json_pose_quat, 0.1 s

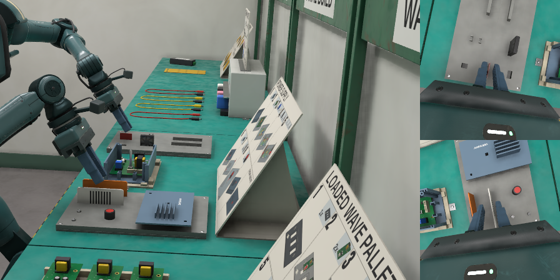R 437 -251 80, 52 0 -85, 0 -100 0, 25. L 420 262 55, 53 0 -85, 0 -100 0, 14. Base. Camera 674 -1444 508, 0 96 -27, 100 2 5
{"right": {"position": [0.437, -0.251, 0.080], "rotation": [0.000, -0.963, -0.001, -0.271], "gripper": 0.025}, "left": {"position": [0.420, 0.262, 0.055], "rotation": [0.001, 0.961, 0.000, 0.277], "gripper": 0.014}, "base": [0.000, 0.000, 0.000]}

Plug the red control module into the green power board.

{"left": {"position": [0.420, 0.262, 0.044], "rotation": [0.001, 0.961, 0.000, 0.278]}}
